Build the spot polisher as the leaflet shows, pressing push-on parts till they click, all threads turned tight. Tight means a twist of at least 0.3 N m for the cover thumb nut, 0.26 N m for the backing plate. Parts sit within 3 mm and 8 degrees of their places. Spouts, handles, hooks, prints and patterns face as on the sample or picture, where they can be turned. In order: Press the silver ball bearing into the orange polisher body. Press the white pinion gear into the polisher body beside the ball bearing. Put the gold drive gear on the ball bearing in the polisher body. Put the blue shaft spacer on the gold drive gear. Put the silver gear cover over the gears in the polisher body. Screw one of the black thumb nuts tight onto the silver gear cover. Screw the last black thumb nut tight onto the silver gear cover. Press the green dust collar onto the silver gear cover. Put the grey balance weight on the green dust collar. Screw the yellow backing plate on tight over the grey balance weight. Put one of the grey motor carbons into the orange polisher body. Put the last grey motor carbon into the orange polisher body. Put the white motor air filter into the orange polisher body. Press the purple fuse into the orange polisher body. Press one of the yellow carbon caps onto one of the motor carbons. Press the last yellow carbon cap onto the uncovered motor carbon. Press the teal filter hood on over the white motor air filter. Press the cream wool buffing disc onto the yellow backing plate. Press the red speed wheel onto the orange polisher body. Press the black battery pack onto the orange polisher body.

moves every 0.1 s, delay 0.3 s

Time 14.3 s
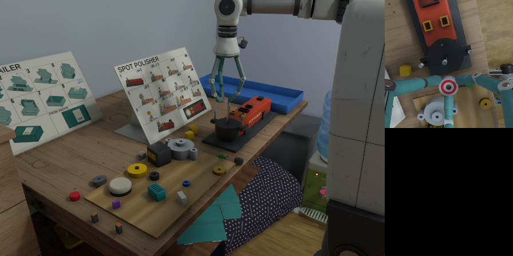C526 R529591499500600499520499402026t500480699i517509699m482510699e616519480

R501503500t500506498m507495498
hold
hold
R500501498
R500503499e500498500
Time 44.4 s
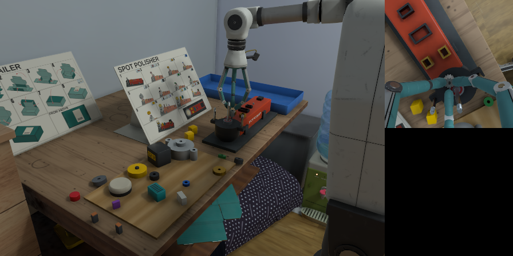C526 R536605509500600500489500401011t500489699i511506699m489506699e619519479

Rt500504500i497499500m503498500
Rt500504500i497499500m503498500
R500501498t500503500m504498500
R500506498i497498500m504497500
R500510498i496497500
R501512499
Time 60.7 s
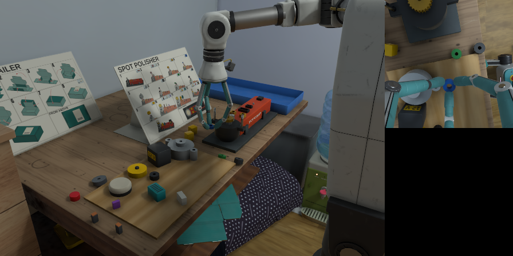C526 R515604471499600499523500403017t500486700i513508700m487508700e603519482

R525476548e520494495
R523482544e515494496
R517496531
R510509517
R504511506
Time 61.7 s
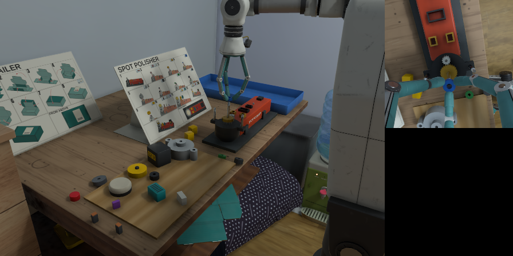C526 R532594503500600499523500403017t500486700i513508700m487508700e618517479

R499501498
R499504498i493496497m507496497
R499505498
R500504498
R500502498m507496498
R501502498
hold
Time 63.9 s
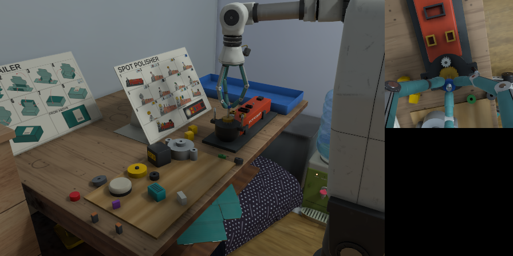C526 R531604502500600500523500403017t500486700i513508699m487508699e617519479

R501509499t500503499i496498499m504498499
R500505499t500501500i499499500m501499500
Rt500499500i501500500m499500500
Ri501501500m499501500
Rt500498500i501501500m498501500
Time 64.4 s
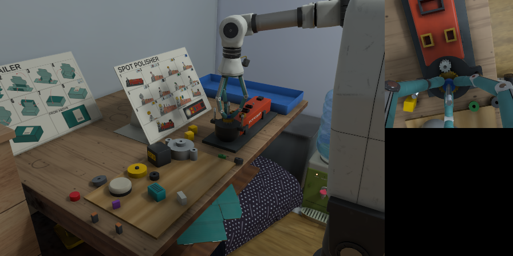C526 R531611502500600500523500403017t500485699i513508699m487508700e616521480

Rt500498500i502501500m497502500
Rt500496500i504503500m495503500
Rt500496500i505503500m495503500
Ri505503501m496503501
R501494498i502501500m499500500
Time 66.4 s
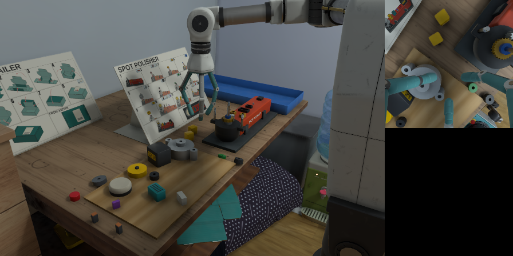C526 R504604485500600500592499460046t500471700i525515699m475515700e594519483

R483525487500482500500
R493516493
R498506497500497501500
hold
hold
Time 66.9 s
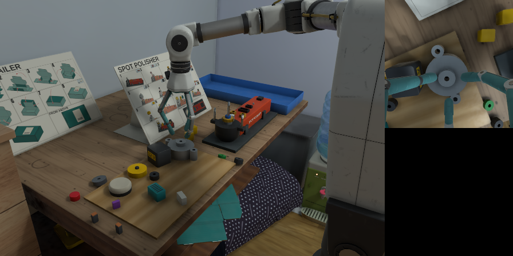C526 R491616477501600500600499505046t500471700i525515699m475515700e577524483

R500506499500501500500
R499513499
R499517499500501500500
R500515499t500503500i498499500m503499500
R500510499t500505500i496498500m505497500
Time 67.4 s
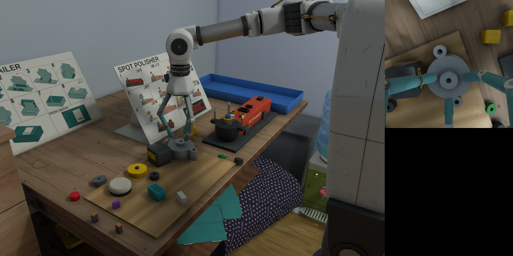C526 R490618477500600500600500506046t500471700i525515699m475515700e577525483

Rt500505500i496498500
R500501499t500505500i496498500m504497500
Rt500505500i496498500m504497500
Rt500505500i496498500m505497500
Rt500501500i496498500m501500500
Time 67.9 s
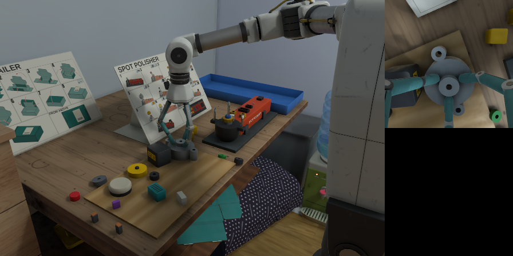C526 R490624477500600500600500505034t500477700i521512699m480512700e576528482

Rt500505498i495497498m506497498
R500497499t500513496i485491495m516491494
R500487499t500516495i482489493m520488492
R500474499i482489493
R501458499t500515495i481488493m520487492
R504446500t500514495i482489493m519488493e509478502
R512440506500499500500t500516495i479488492m522487492e518476503
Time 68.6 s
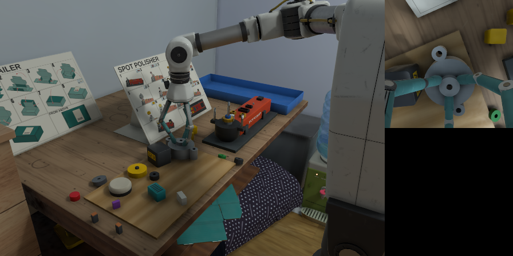C526 R490622477500600500600500505028t500481699i518511699m483510699e576527482

R521441511500498500500t500518494i476486490m524485490e526476503
R531447517t500520493i474485489m527484488
R537451522500498500500
R543457525500498499500
R546461527500497499500i474484489
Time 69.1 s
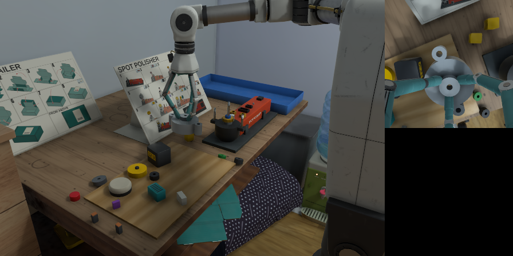C526 R495599480500600500600500506027t500481699i518511699m483510699e582518483

R548465528
R549468529500498500500
R550478529500498500500
R549492529500498499500
R538515522500498499500
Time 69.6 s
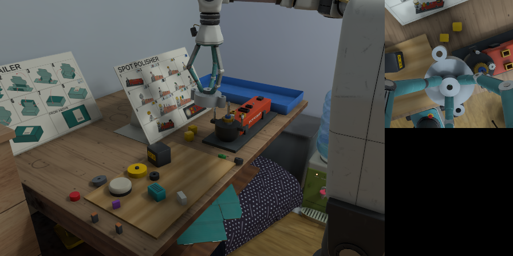C526 R514582492500600500600500510027t500482699i517511699m483511699e601513483

R524534513e520507495
R510540505
R503533500
R501519498
R500507498
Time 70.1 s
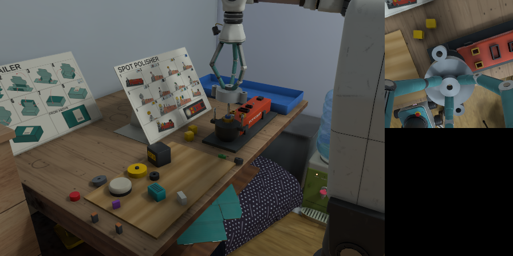C526 R531586502500600499599500512027t500482699i518511699m483511699e617515479

hold
hold
R499500499501499500500
R499502499501498500500
R499504498
R500505498500499500500
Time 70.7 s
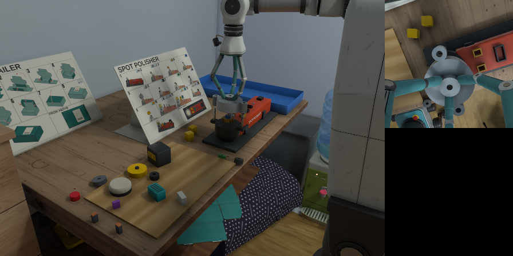C526 R532593502500600500599500512027t500482699i517511699m483511699e618516479

R500505498
R500504499
R500502498
hold
hold
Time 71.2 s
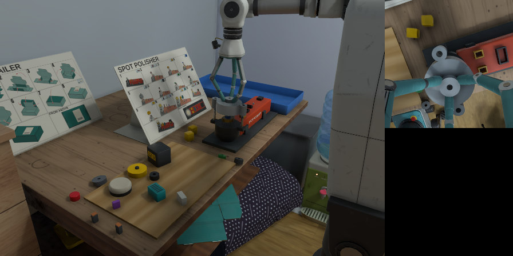C526 R531596502500600500599500514027t500482699i517511699m483511699e617517479

hold
R500507499
R500517499t500519494i473485488m527483488
R500523499
R500522498
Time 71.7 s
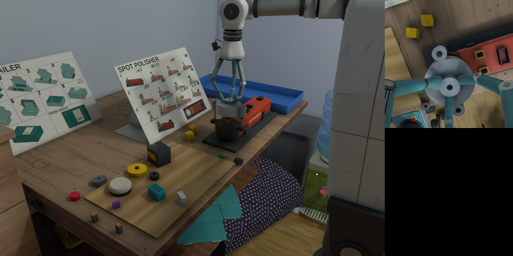C526 R531597502500600500599500514027t500482699i517511699m483511699e617517479

R501517498
R501511498t500514496i480488492m521487492
R500505499t500505499i493496498m507496498
R500502499t500499500i501500500m500501500
Ri501501500m499501500
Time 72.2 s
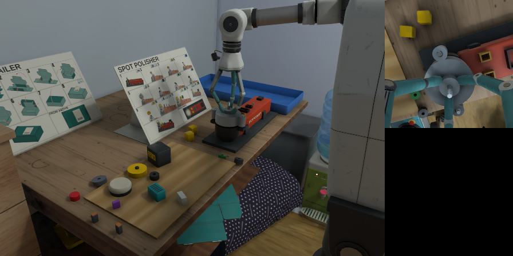C526 R531606502500600500599500514027t500481699i517511699m482510699e616519480

Rt500499500i501501500m499501500
Rt500498500i502501500m498501500
Rt500494500i504502500m496502500
Rt500494500m495503500
Rm495503500
R500494498i501500500
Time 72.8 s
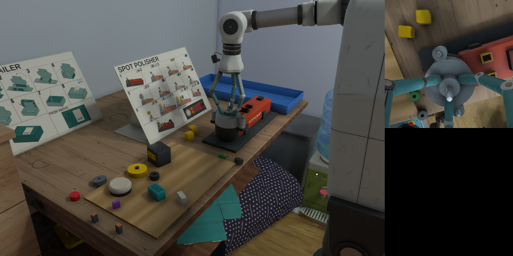C526 R531608502500600500599500514035t500477699i521513699m479512699e616520480

R500481498
R501467496500499501500
R503457490499496501500i501500500m501499500
R506462479497491502500t500501500i500499500m503498500
R509484464495484504500t500504499i495496499m506497499
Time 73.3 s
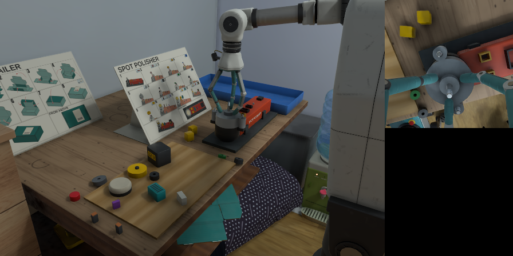C526 R531603502500600500599500514043t500473699i523514699m475515699e617519479

R512508452493477507500t500500501i500500501m500500501
R513524446492472509500t500499501i501500501m500500501
R514531447492470510500
R513536450492469511500
R512542456493470512500
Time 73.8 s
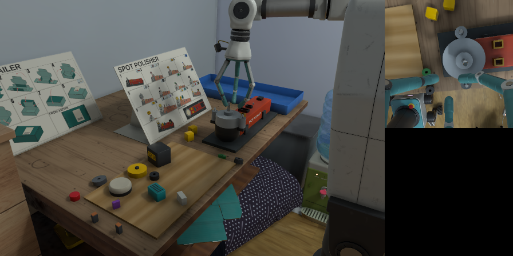C526 R534597489494600494593507535039t500474699i522513699m478513700e624518477

R510548465494473512500
R507550475495478511500
R504544485497485508500
R502534492498491505500
R501519496500495503500
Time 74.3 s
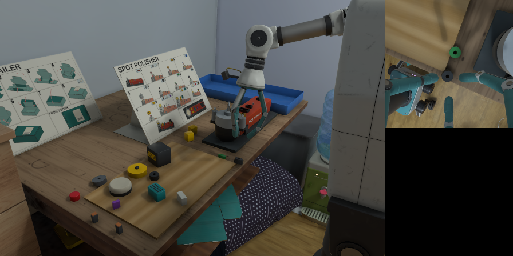C526 R538615469484596479566527570040t500473700i523513700m478513700e634521472

hold
hold
hold
R499505497500501500500
R497512495
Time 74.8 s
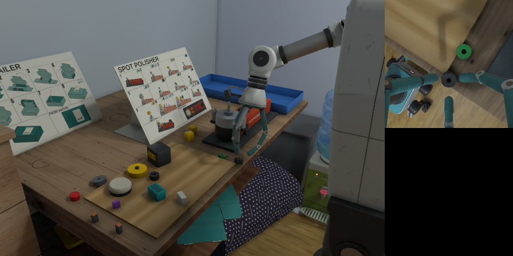C526 R539627466481595475556532577040t500473700i523513700m478513700e634523472

R496516494
R496515494
R498510495
hold
hold
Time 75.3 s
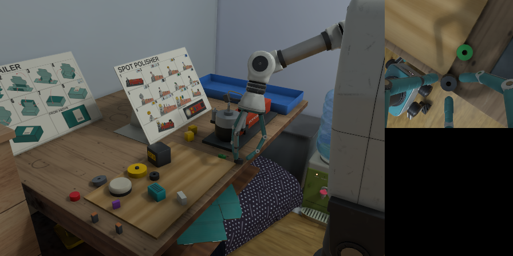C526 R538631465481595475556532576040t500473700i523513700m478513700e633524473

Rt500504500i497499500m503498500
Rt500506500i495498500m505497500
Rt500506500i495497500m505497500
Rt500506500i495497500m505497500e499497501
Rt500506500i495497500m505497500
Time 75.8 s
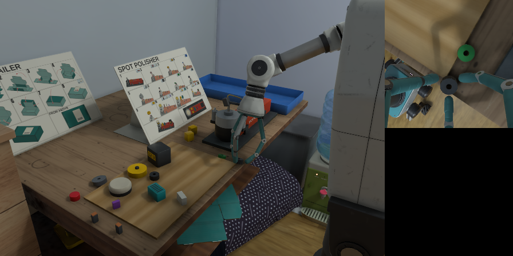C526 R537633464480595475556532576036t500476700i521512700m479512700e631525473

R499499499t500501500i499500500m505497500
Rt500504498i494497497m506496497
Rt500509496i489493495m511494495
Rt500509497
Ri490494497
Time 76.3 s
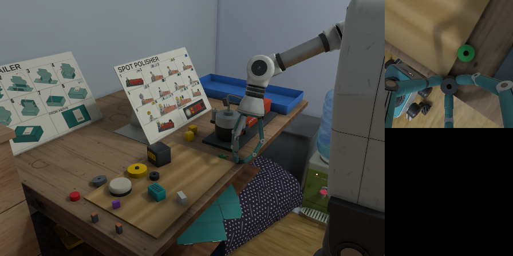C526 R537633464480595475557532576025t500481700i517510700m484509700e631524474

Rm510493496
Rm511493496
Ri489493496
hold
R500497498t500509498i488493496
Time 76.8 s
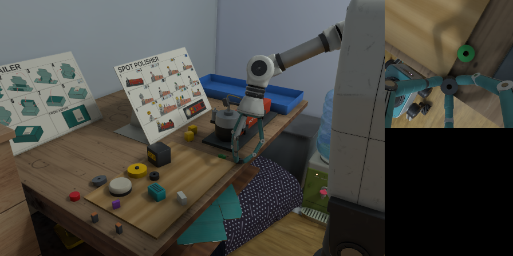C526 R537633464480595475556532576023t500483699i516509699m485509699e631524474

R500487499m512493496
R501475501501499499500
R502461509504497498500t500509497i487492496
R503452517507495496500
R504448528510493495500t500510497m513492495
R505449535512491493500
R506450540512490492500i486492495
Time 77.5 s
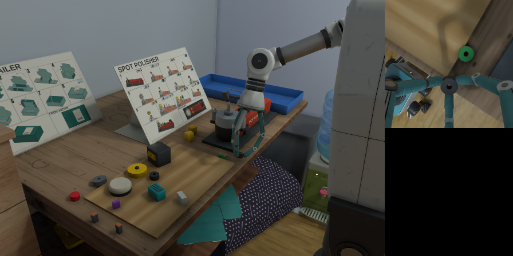C526 R538626466482595476556530577023t500483699i516509699m485509699e633523473

R505452541512490492500m514491495
R506460543511491493500t500511497
R506472541510492494500i486491495
R505493529507495495500
R502510515504497497500
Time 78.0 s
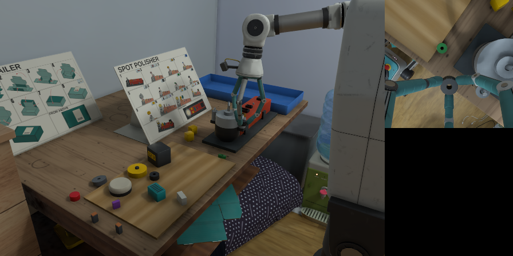C526 R541605482493599490547512587023t500483699i516509699m485509699e632520473

R501514504502499498500
hold
hold
hold
R500501497
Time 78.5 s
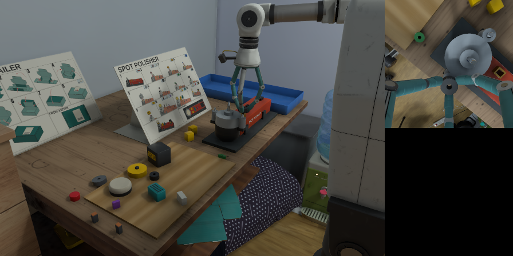C526 R543602495500600499540500591023t500483699i516509699m485509699e629519475

R500504497
R500505497
R500504498
R500502498
R500502498
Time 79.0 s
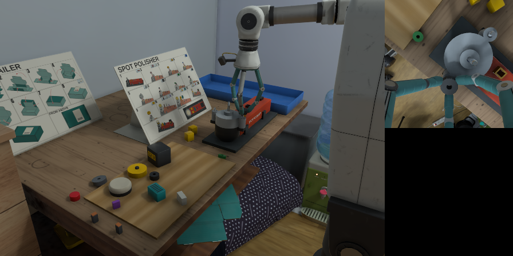C526 R543603494500600500541500591023t500483699i516509699m485509699e629519475

hold
hold
hold
R500500499t500512496i482490493m517490493
R500501499t500515495i479488492m520488492
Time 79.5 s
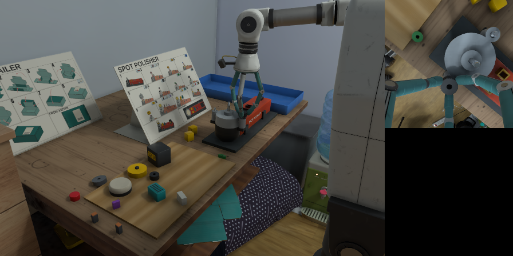C526 R543605494500600500541500591023t500483699i516509699m485509699e629520475

R500502498i478487491m521487491
R500502498500502500500t500515495
R501502498500512500500
R500501498500525500500
R500501498500543500500e502498500
R500501498500557500500
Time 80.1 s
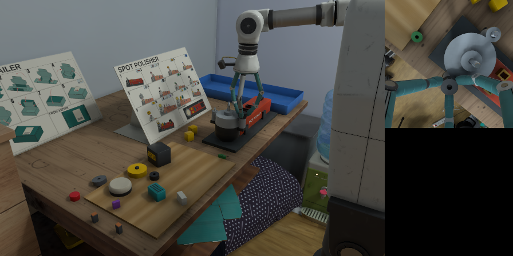C526 R543606494500600500541500591022t500484699i516509699m485509699e629520475

R500501498500566500500
R500501498500570500500
R500501498500571500500
R500501498500571500500i477489491m519486492
R500501498500571500500
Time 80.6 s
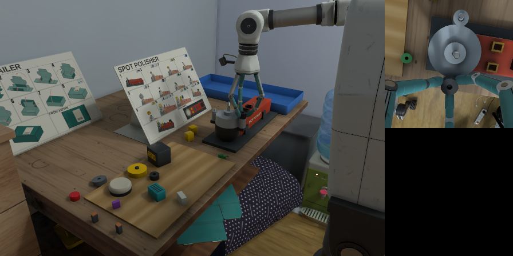C526 R543606494500600500592500539022t500483699i516509699m486510699e629519475

R500501498500571500500e499498501
R500501498500571500500
R499501498500571500500
R500501498500571500500
R500501498499571500500
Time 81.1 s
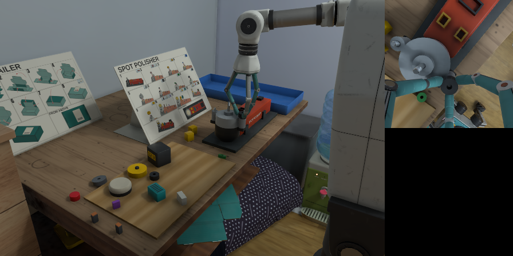C526 R542606494500600500584500446022t500483699i516509699m486509699e629520475

R500501498499571500500
R500501498500570500500
R500501498500564500500
R500501498500554500500
R500501498500536500500
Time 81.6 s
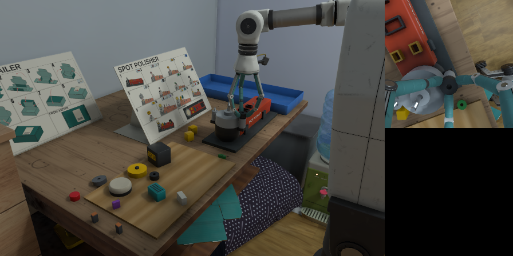C526 R542606495500600500493500400022t500483699i516509699m486508699e628520475

hold
hold
hold
hold
R500500498500501500500t500512496i483492494m515491494
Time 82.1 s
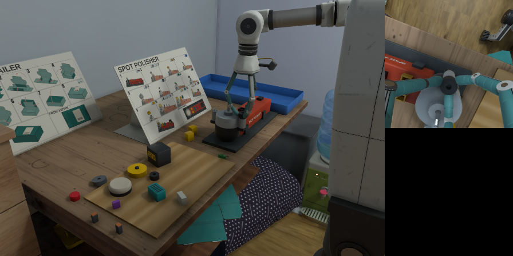C526 R543606495500600500430500429022t500482699i515508699m485508699e628520475

R500499498500502500500t500504499i494497498m505497498
R500499498500499500500t500499500i501500500m499500500
R500499498500491500500t500499500i501501500m499501500
R500499498500471500500t500499500i501501500m499501500
R500498498500451500500t500498500i502501500m498501500e502498500
R500497499500438500500t500497500i503501500m498502500
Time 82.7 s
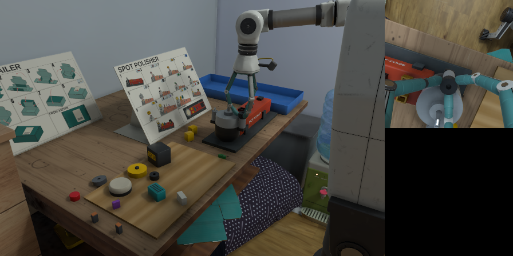C526 R542606495500600500428500430024t500481699i516509699m484509699e628520475

R500496499500433500500i502501500
R501496498500431500500t500499500i501501500m498501500
R501496498500431500500i501501500m498501500
R501497498500431500500
R500497499500431500500e502498500
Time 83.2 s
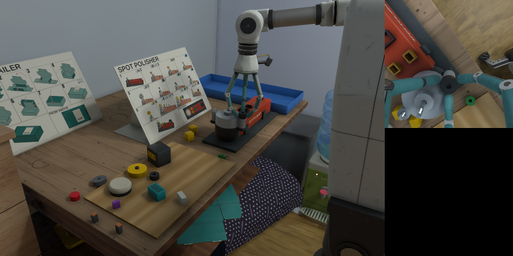C526 R542606494500600500490500401032t500477699i519510699m481511699e628520475

R500498499500431500500t500499500
R500498499500431500500
R500500498500431500500
R500500498500431500500
R500500498500431500500
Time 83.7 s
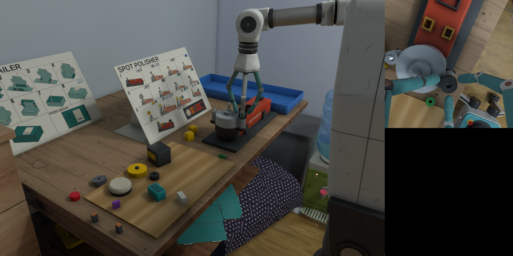C526 R543605494500600500581500442034t500477699i520511699m479512699e628519475

R500501499500430500500
R500501499500430501500e501499500
R500500499500434501500t500502500i498499500m502499500
R500499499500449500500t500504500i496498500m504498500
R500499498500468500500t500504500m504498500
